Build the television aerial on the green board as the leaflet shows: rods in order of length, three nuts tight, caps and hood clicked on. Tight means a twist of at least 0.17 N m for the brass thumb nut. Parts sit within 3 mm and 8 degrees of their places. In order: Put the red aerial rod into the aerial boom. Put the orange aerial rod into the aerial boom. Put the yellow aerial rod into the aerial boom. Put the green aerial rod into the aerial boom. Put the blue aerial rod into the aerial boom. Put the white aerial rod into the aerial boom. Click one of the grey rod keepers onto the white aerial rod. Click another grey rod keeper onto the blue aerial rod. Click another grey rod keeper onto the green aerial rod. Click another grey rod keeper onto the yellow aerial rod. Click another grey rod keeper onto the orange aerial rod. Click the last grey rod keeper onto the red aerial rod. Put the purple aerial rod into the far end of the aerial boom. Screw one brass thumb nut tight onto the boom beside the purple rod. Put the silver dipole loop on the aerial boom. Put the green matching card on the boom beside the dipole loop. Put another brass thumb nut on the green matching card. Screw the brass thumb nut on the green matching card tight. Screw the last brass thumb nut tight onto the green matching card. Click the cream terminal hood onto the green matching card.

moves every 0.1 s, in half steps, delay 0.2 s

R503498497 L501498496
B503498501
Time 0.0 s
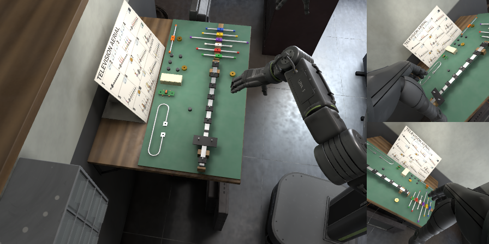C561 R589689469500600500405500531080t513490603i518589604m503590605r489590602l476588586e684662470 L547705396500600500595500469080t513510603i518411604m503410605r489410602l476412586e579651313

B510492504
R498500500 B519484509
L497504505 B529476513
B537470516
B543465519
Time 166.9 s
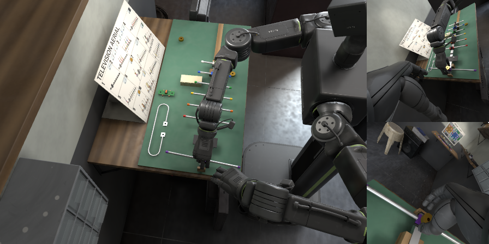C561 R514761360499600500477500403030t510516605i520559605m505559605r492534553l482534548e544712451 L528705315500600500558500418080t513510603i518411604m503410605r489410602l476412586e610678283

R425500503
R459502474t499500500
R526500461
R575498469e498486500
R578496502e494482534
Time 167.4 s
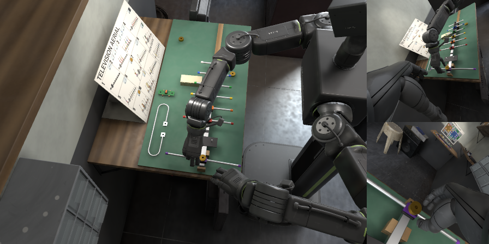C561 R504762361501600500477500403027t513520604i520560605m505559605r492534555l482533550e544714449 L527705314500600500558500418080t513510603i518411604m503410605r489410602l476412586e610678283

R550498532t508504500
R482498543t507506500
R430500535t502502500
R425500503m500499500
R459502474t499500500
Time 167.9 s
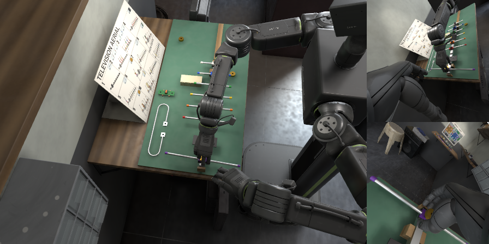C561 R512761363499600500477499403029t513520604i520560605m506562606r492534555l482533550e543712455 L528705314500600500558500418080t513510603i518411604m503410605r489410602l476412586e610678283

R526500461
R577498469e498484501
R578496502
R550498531t509503501
R482498543t508506500
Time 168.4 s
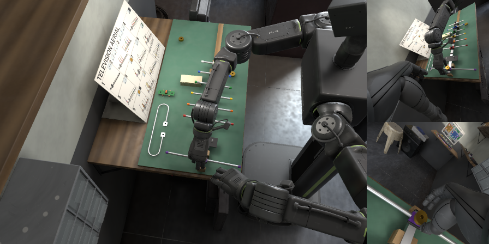C561 R510762359499600500477500403033t503514604i520560605m506559605r492534555l482533550e544712449 L527705315500600500558500418080t513510603i518411604m503410605r489410602l476412586e610678283

R430500535t502502500
R425500503
R459502474t499500500
R526500461
R575498469e498486500
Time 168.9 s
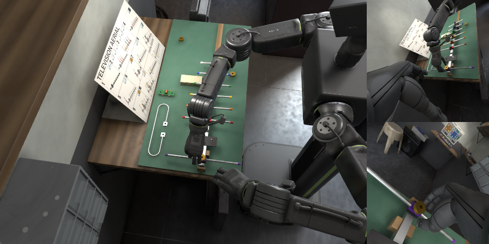C561 R504762363500600500477500403027t513520605i520560605m506560606r492534555l482533550e544713452 L528705314500600500558500418080t513510603i518411604m503410605r489410602l476412586e610678283

R578496502
R550498531t509503500e497502549
R482498543t507506500e499520529
R430500535t502502500
R425500503t500501500
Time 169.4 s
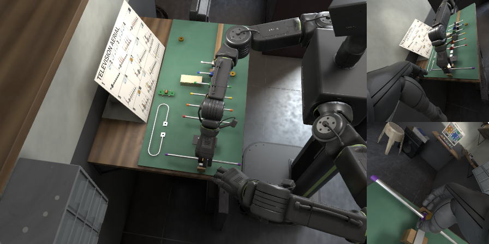C561 R514761362499600500477500403028t512518605i520560605m506559605r492534555l482533550e543711453 L528705314500600500558500418080t513510603i518411604m503410605r489410602l476412586e610678283

R459500472t499500500
R526500459
R577498469
R577498504
R548498532t509503500
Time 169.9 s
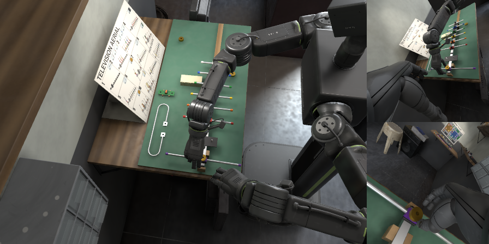C561 R507762359500600500477500403029t508518604i520560605m506559605r492534555l482533550e544715448 L527705314500600500558500418080t513510603i518411604m503410605r489410602l476412586e610678283

R482498543t508506500
R430498533t502502500e500502492
R426500501
R459502472t499500500
R526500461
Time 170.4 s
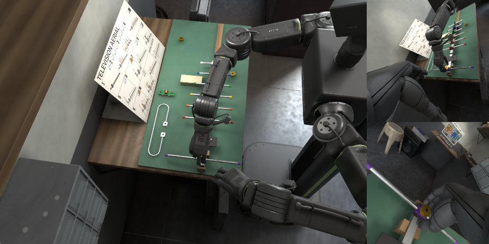C561 R507762364500600500477500403029t514520605i521561606m506561606r492534555l482533550e544715454 L528705314500600500558500418080t513510603i518411604m503410605r489410602l476412586e610678283

R575498469
R577496504
R550498532t509503500e495494548
R482498543t508507500e498498533
R434498536t502502500e499504496
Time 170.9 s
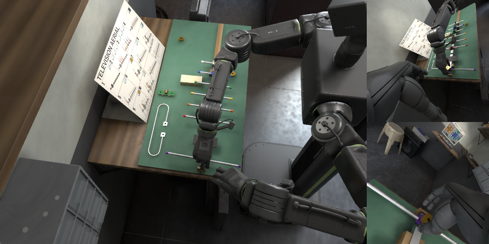C561 R514762360500600500477500403030t510516605i520560605m506559605r492534555l482533550e544714451 L527705315500600500558500418080t513510603i518411604m503410605r489410602l476412586e610678283

R451500509t500501500e501504478
R495502485m499496499
R521500480
hold
hold
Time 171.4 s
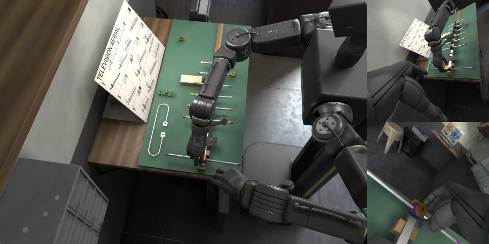C561 R508762362500600500477500403027t513520604i520560605m505559605r492534555l482533550e544714453 L527705314500600500558500418080t513510603i518411604m503410605r489410602l476412586e610678283

hold
hold
hold
hold
hold
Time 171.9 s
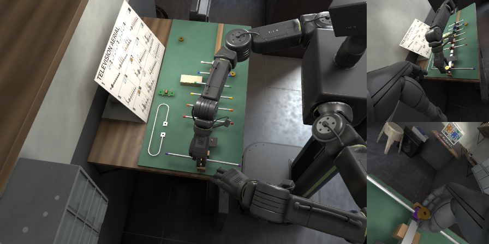C561 R509762361500600500477500403027t513519604i520560605m505559605r492534555l482533550e544714452 L527705314500600500558500418080t513510603i518411604m503410605r489410602l476412586e610678283

R504498501
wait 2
R479498495t500501500
R466498488
R505500481
R560500481t499503500m500501500
R573498505
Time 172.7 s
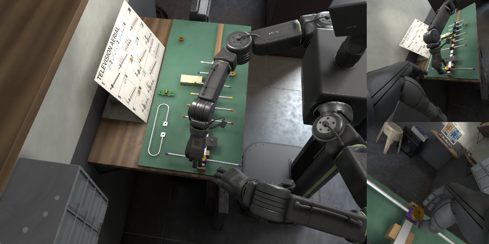C561 R505762360500600500477500403029t512518605i520560605m505559605r492534555l482533550e544714449 L528705315500600500558500418080t513510603i518411604m503410605r489410602l476412586e610678283

R548498532t509507500e495494548
R483498543t507508499e497498530
R430500537t502502500e499504494
R427500503t500499500m500499500
R459500472
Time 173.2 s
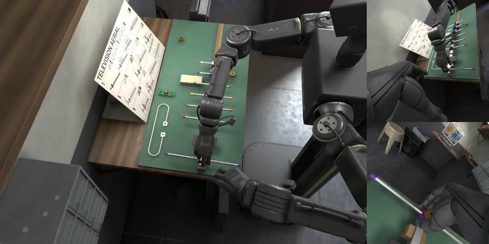C561 R512762363499600500477499403027t513521604i520560605m506562606r492534555l482533550e544713455 L528705314500600500558500418080t513510603i518411604m503410605r489410602l476412586e610678283

R526500459
R577498469
R580496503
R550498532t510503501e495494548
R482498543t508507500e496498526
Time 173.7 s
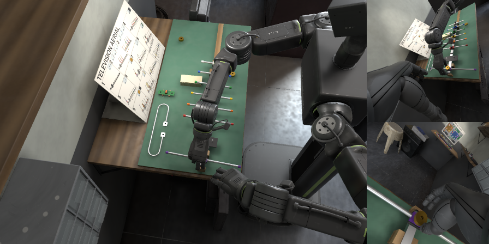C561 R511762359500600500477500403033t503513604i520560605m505559605r492534555l482533550e544713449 L527705314500600500558500418080t513510603i518411604m503410605r489410602l476412586e610678283

R434500536t502502500e499504496
R451500507t500501500
R497500485500496500500t499501500m500498499
R523498483500472500500t500507499i499495499m500498499
R521496491500452500500t500514497i499493499m500494498r500500498l500500498
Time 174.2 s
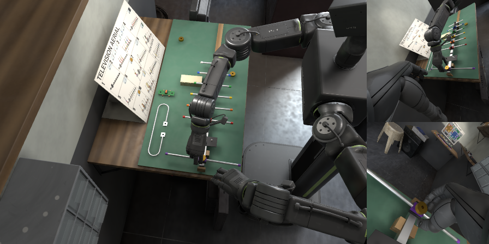C561 R507762363500600500478500403028t513520605i520561605m505560605r492534555l482533550e544713453 L527705314500600500558500418080t513510603i518411604m503410605r489410602l476412586e610678283

R510498500500460500500t499500500i500498500m500498500r500500501l500500501
R504498501500488500500t500498500i500497501m500497501r500500501l500500501
R502498500500542502500t500501500i500501500m500501501
R503500503500588500500t501513496i499495498m500495498r500500499l500500499e493474531
R507500504500616500500t503524492i499490497m499491496r500500497l500500498e496488518
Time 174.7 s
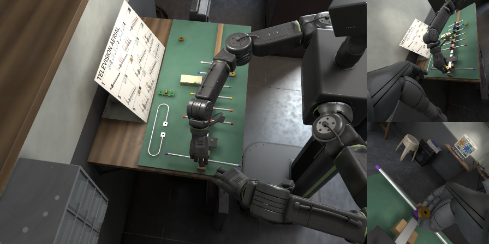C561 R509762361500600500496500400022t512521604i520556606m506556605r492534556l482533550e545716449 L528705314500600500558500418080t513510603i518411604m503410605r489410602l476412586e610678283

R506498499498624501500t504528488i499487496m499489495l501500498e502504492
R505496497497628503500t506525490r500500497l501500498
R503496497497622503500t507525490i498486495m500488495l501500498e506494440
R501496496499588504500t509525490r500500498l500500498
R502496499501546502500t509520493i498491497m500491496
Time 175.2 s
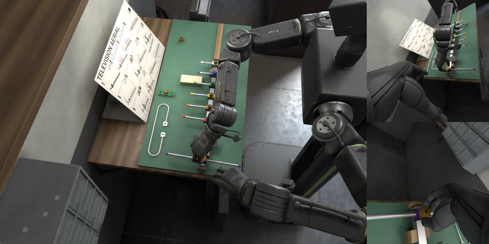C561 R510762362501600500419501441015t507527603i521554605m505554604r492534552l483533548e544714451 L528705315500600500558500418080t513510603i518411604m503410605r489410602l476412586e610678283

R502496500t505507498i499498499m499497499r500501500l500500501
R502496500500492500500t503500500i500502500m499501500r500500501
R502496500500450500500t503499500i500503500m499501500
R503498503500408500500t503499500i500503500m500502499e495520548
R503498505500382500500m500502500
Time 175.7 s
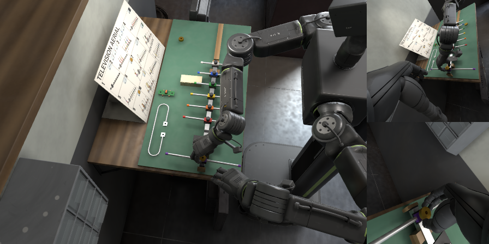C561 R510762361500600500407500463017t504524603i521553604m505556604r492534552l482533547e545712445 L528705314500600500558500418080t513510603i518411604m503410605r489410602l476412586e610678283

R501498504500372500500t502500500
R499496504498370500500
R498496501496378499500e507514471
R500496500494416499500m500498500
R502498500496458499500
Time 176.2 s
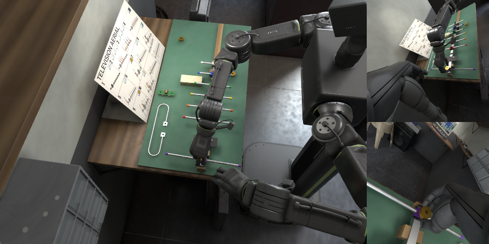C561 R510762362500600502474502403021t507523603i521556604m505558604r492534552l482533547e544716452 L528705314500600500558500418080t513510603i518411604m503410605r489410602l476412586e610678283

Rt499501500
R503498503
hold
R502498500500502500500
R502498500500516500500
R503500503500528502500t506499501i499500501m500499501r500500503l500500503
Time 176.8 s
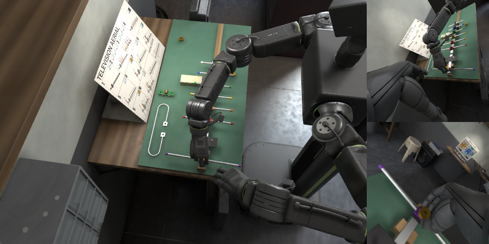C561 R510762362500600500502500400020t507523603i521556604m505556604r492534552l482533547e545717448 L528705314500600500558500418080t513510603i518411604m503410605r489410602l476412586e610678283

R505498503500526502500i499498501m500497501
Rm500496501l500500502
R504498501500508500500i500496500m500498500
R502500500500506500500t501506499i500498499m500497498e499490498
R503500503500512500500t502516496i499494498m500493497r499500498l500500498e498490501
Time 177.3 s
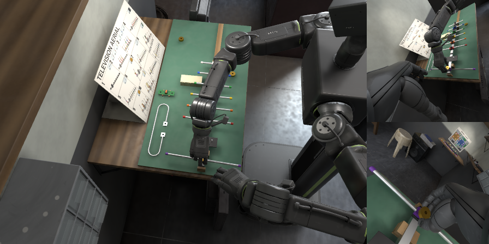C561 R510762362500600500488500401021t512521604i520555605m505555606r492534555l482533550e544716451 L528705314500600500558500418080t513510603i518411604m503410605r489410602l476412586e610678283

R503498503500518500500t503523493i499492497m500491496
R503498503500528500500t502521493r500500497l501500498
R504498501500538500500i499491497m500489496l501500498
R504498501500544500500r500500498
R502498500500546500500m499488495r500500498l500500498
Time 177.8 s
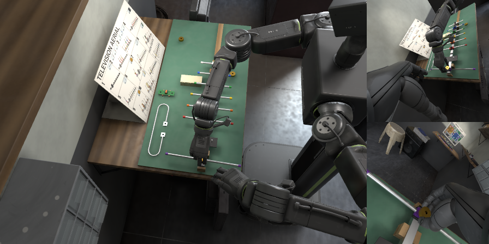C561 R510762362500600500476500403017t512524604i520553605m505554605r491534553l482533548e544714453 L528705314500600500558500418080t513510603i518411604m503410605r489410602l476412586e610678283

R501498502500546500500t505519493r500500498l500500498e501508496
R501498502500546500500
R501498502498546500500t508521493m499486494r500500498l500501498
R503498503500546502500t509523491i498492497m499485493r500501498
R503498503500546502500t509526490i498491497m499483492
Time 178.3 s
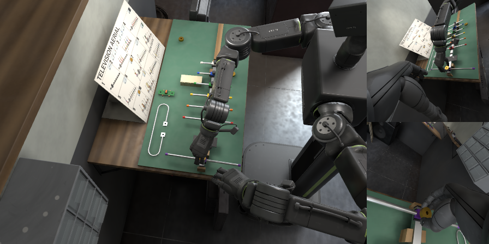C561 R510762361500600500444500417015t508525604i520551604m506555606r492533550l482533545e544713453 L528705314500600500558500418080t513510603i518411604m503410605r489410602l476412586e610678283

R502498500500544500500t510527489i498490497m498482492l500501499
R502498500500534500500r499501499
R501498502500526500500t511527488l500501499
R503498503500520500500
R503498503500516500500
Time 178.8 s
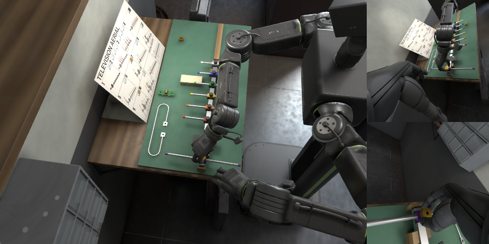C561 R510762361500600500420500440014t508525604i520550604m504555606r492534548l482534543e544713450 L528705314500600500558500418080t513510603i518411604m503410605r489410602l476412586e610678283

R504498501500516500500i497490496r500501499
R502498500500516500500e501492486
R502498500500516500500
R501498502502516500500
R503498503502516500500t512526489m502483492
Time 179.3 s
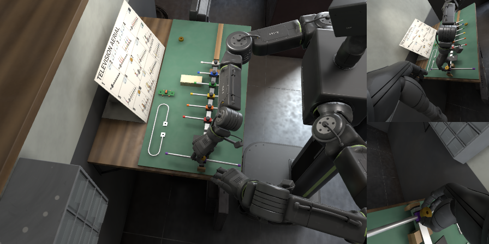C561 R510762361500600500412500452014t509526603i520551605m502555605r491536547l482535543e544713448 L528705314500600500558500418080t513510603i518411604m503410605r489410602l476412586e610678283

R501498502500516500500
R501498502500516500500
R503498503500516500500
Rt514526489
R501498502500496500500
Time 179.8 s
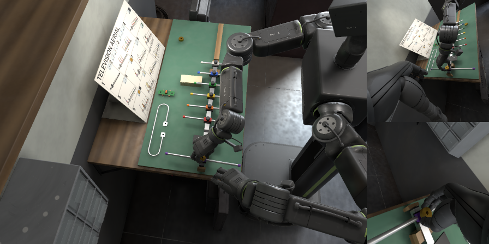C561 R510762361500600500408500462014t508526603i520550605m504555606r491536547l482535543e545713446 L528705314500600500558500418080t513510603i518411604m503410605r489410602l476412586e610678283

hold
hold
hold
hold
Rt507514496i498495498m501491496
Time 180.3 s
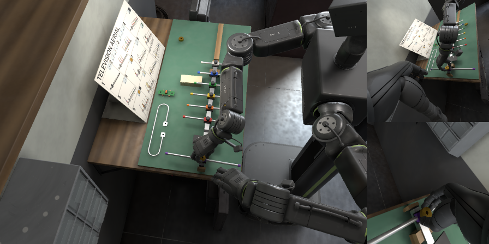C561 R510762361500600500408500462015t510526604i520551605m504555606r491536547l482535543e545713446 L528705314500600500558500418080t513510603i518411604m503410605r489410602l476412586e610678283

Rt499500500i500500501m500499500
Rt500499500i500501500m500501500
Rt501499500i500502500m499501500
Rt502499500i500502500m500502500
Rt501498500i500503500m500502500
Rt501497500i500504500m500503500
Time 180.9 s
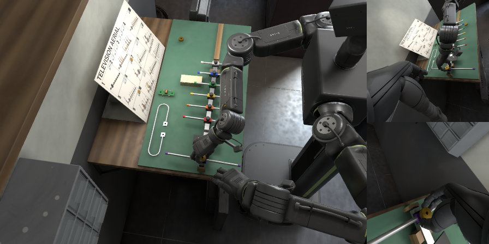C561 R510762361500600500407500462019t509523604i521553605m504557606r491536547l482535543e545713446 L528705314500600500558500418080t513510603i518411604m503410605r489410602l476412586e610678283

Rm500501500
R504498501
Rt501499500m501499499r500500503l501498502
Rt502500500i499501500r500499503l500498504
Rr500498506l500499503
Rr500500504l500500502
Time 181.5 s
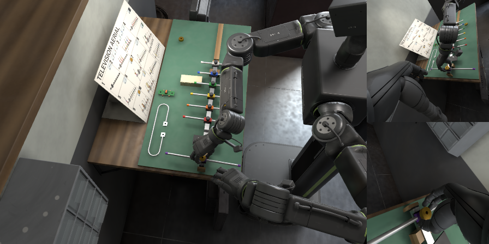C561 R510762361500600500407500463025t510520604i521557605m504559606r491536547l482535543e545713445 L528705314500600500558500418080t513510603i518411604m503410605r489410602l476412586e610678283

Rr500500503l500500501
Rr500500502l500500501
Rl500500501
Rl501500501
Rr500500501l501500501
Rl500500501 Lm500501500
Rl500500501 Li498500500m500513500r500507501l500501501
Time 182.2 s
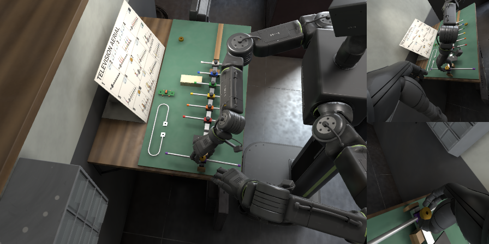C561 R510762361500600500407500463025t512520604i520558605m505559605r492534554l482533548e545713445 L528705314500600500558500418080t513510603i518411604m503410605r489410602l476412586e610678283

Rl500500501 Li497500500m500540488r500532497l501517506
Li496500500m501546471r501553476l505544499
Li497500500m502535461r502546460l506553476
Lm502515469r501523459l504535460
hold
Ll500500485
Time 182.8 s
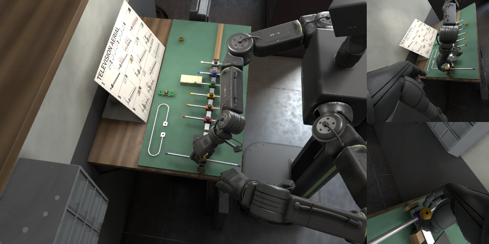C561 R510762361500600500407500463025t512520604i520558605m505559605r492534555l482533549e545713445 L528705314500600500558500418062t513510603i513411604m505461572r491465572l482464576e610678283

Lr500499497l501500498
R501482504500496500500 Lt500495501i500505501r500500498l500500498
R500452510500492500500 Lt500491500i499511497
R496432534500486500500e491462539 Lt500488495i500512492
R488432569500476500500l500500501e488442577 Lt500487489i500510489
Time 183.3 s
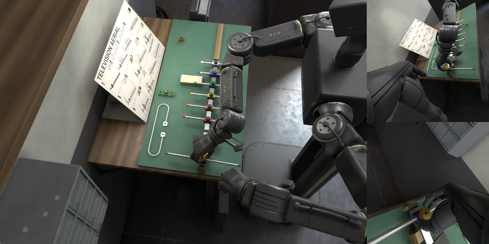C561 R510760362500600500408500461025t512520604i520558605m505559605r492534555l482533549e545712446 L528705314500600500558500418056t513508604i513415605m505463563r491466556l482468551e610678283

R480446600500470500500t501500500m501500500r500500501e492448609 Lt500489488i500509489
R475464622498466500500e501472626 Lt500489491i500510494
R473480629498466500500e511492628 Lt501489496i501510497
R475492632500466498500e521502626 Lt501490498i501508499
R473496631500464498500e529504618 Lt501490499i501506499
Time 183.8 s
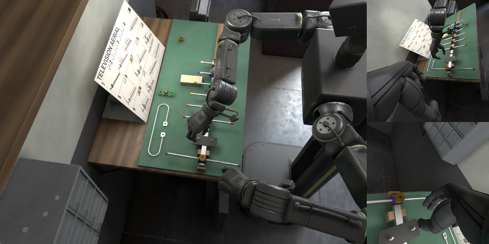C561 R506748380500600500418499443025t512520604i520558605m505559605r492534556l482533550e543703464 L528705315500600500558500418027t513489592i513434592m505463563r491466555l482467551e610678283

R473498631500464498500 Lt501492500i501505500
R473498631500464500500 Li501505500
R473500631500466500500 Lt500499500i500501500
R473500631500466500500 Lt500500498i501508497m500500499r500500499l501500499
R473500631500466498500 Lt500503500i500502500m500501500r501500500
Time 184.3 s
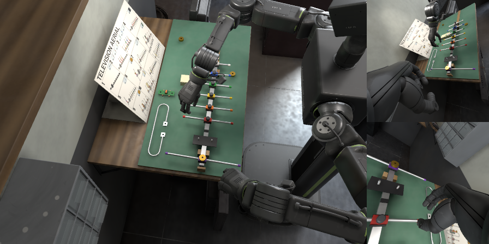C561 R499747409500600500437500423025t513520604i520558605m506559605r492534556l482533550e550704491 L528705314500600500558500418010t515476591i515444592m505463563r491466555l482467551e610678283

R473498631500464500500 Lt500499500i500501500
R473498631500464500500 Lt501489496i502508496m500500499r500500499l500499499
R474500627502466500500e521510525 Lt500499500i500499501m500499500r500500501l500499500
R475500623502466500500e509502513 Lt500497499i500503499m500500499r499500500
R477500614502468500500e501500502 Lt500504502i499495503m500500501r500500501l500500501
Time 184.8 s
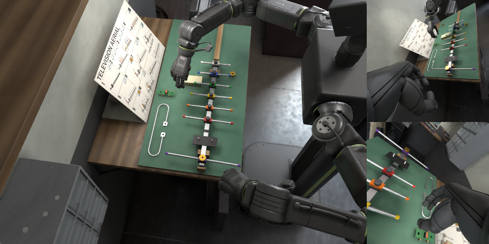C561 R492748439500600499460499408025t513520604i520558605m506559605r492534556l482533550e558709505 L528705314500600500558500418002t515472589i516451589m506464562r492466555l482467549e610678283

R480502600500472500500e497492497 Lt500502501i499497501
R484504583500478500500e495482495
R488504567502486500500e493478494
R493502546502492500500e495482495
R496500524502496500500
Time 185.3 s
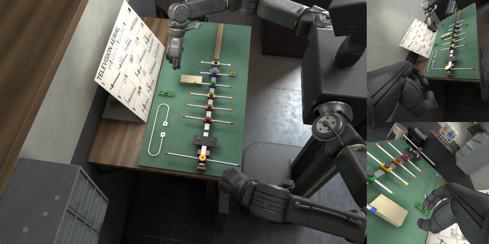C561 R487748463500600499481499402025t513520604i520558605m506559605r492534556l482533550e559708507 L528705315500600500558500418007t515474590i515446592m506463563r492467556l482467550e610678283

hold
hold
hold
hold
hold
L505498503
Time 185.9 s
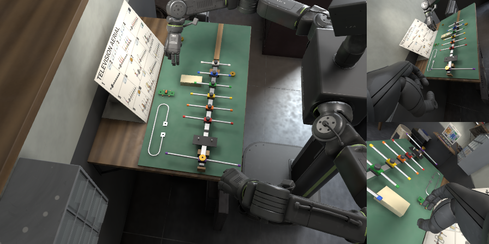C561 R486749467500600500484500401025t513520604i520558605m506559605r492534556l482533550e559706506 L528705314500600500558500418007t515475590i515446592m506463563r492467556l482467550e610678283

hold
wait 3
Rt500497501i500505501m499496498
Rt500488502i498515502m499486489
Rt500478501i497525501m499479474 L504498501
Rt500474499i495525498m500482467
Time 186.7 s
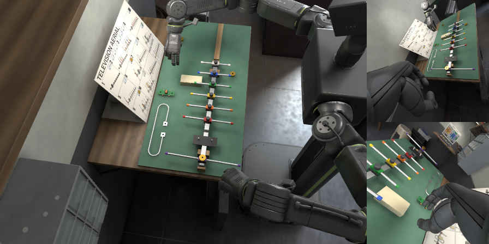C561 R486749467500600500483500401026t513519604i520559605m505558605r492534556l482533550e559706506 L528705315500600500558500418007t515475590i515446592m506463563r492467556l482467550e610678283

Rt500480497i494516496m501493473
Rm501499483
Rt500496499i498503499
Rm500500496
hold
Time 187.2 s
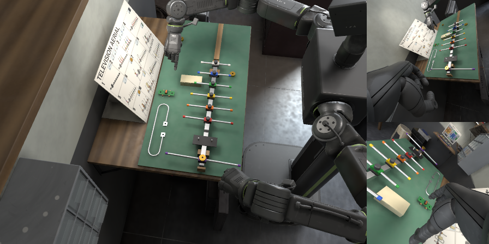C561 R486749467500600500483500401058t512491604i513586605m505537566r492534556l482533550e559706506 L528705315500600500558500418007t515475590i515446592m506463563r492467556l482467550e610678283

L500502502500498498500
L490514500505492497500e485518492
L476534498510484492500e470538487
L461554501513478487500e453556483
L444574509517470479500e434574482
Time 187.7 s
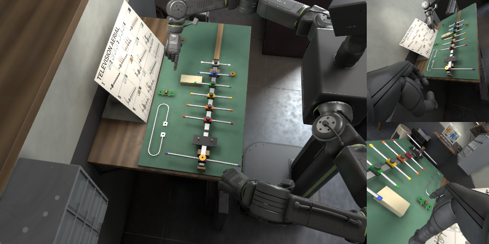C561 R486749467500600500483500401060t512489603i513589604m505537562r492534556l482533550e559706506 L527706315501600501559500420007t515475590i515446592m506463563r492466556l482467550e610679283

L426590526518466476500e411590487
L409602552515462471500e389594498
L396606584511462470500e369592516
Re498500500 L388606615505462470500e354580535
L385596645496464474500e344566557
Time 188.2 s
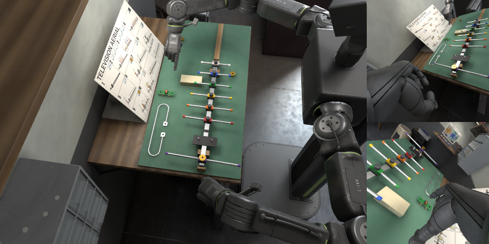C561 R486749467500600500483500401060t512489603i513589604m505537562r492534556l482533550e559706506 L513723318516597516576498435007t515475590i515446592m506463563r492466556l482467550e594696279

L388578669488466483500e337538580
L397558683480468491500e342516600
L406536687474470504500e353492615
L419516682472472516500e372470622
L431500667474474525500e393458620
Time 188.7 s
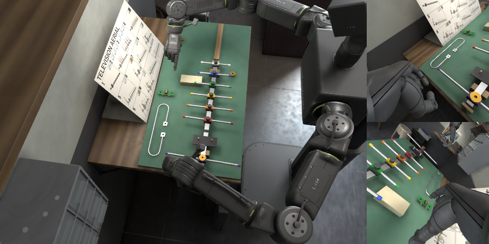C561 R486749467500600500483500401060t512489603i513589604m505537562r492534556l482533550e559706506 L488744350531593520589480459007t515475590i515446592m506463563r492466556l482467550e559709293

L442484647476478531500e416454618
L454476625480482534500e438454606
L466474599484488533500e456454590
L477476573489492528500e471462569
L487482544493494519500
